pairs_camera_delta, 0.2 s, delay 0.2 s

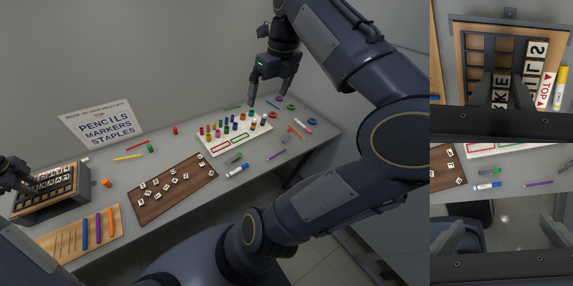R 157 -138 474, 0 65 76, 89 -35 30, 110. L -646 161 571, 0 65 76, -46 -68 57, 31. Base. Camera 648, 0 -65 -76

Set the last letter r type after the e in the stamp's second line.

R: position x=+0 y=+0 z=+0 rotation rx=+0.1 ry=+0.0 rz=+0.0 | L: position x=+10 y=-12 z=-11 rotation rx=+0.0 ry=+0.2 rz=+0.2 | base forward=+0 left=+0 turn_left=+0.0
